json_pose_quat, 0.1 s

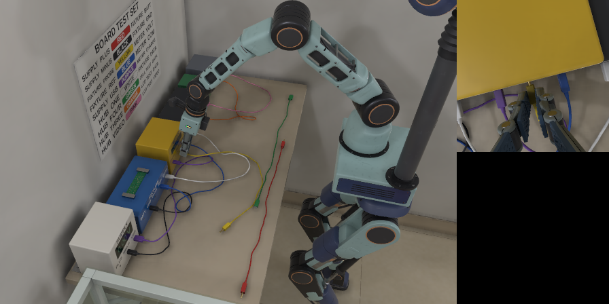R 601 56 63, 25 0 -97, 2 -100 0, 11. Base. Camera 166 1074 1074, 19 -70 -68, -96 -27 0
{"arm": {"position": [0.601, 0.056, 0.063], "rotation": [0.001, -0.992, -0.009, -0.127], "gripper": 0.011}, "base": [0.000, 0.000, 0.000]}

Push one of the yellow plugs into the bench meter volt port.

{"arm": {"position": [0.609, 0.055, 0.063], "rotation": [0.000, -0.991, -0.008, -0.132], "gripper": 0.000}}
